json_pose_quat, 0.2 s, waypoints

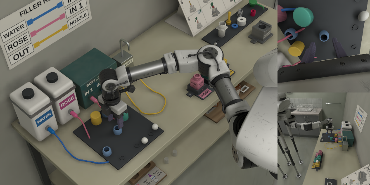R 784 -29 72, 0 0 -100, -97 24 0, 47. Base. Camera 32 884 1426, 40 -58 -72, -86 -51 -7
{"arm": {"position": [0.784, -0.029, 0.072], "rotation": [0.000, -0.615, 0.788, 0.001], "gripper": 0.047}, "base": [0.000, 0.000, 0.000]}

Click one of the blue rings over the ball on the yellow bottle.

{"arm": {"position": [0.782, -0.032, 0.052]}}
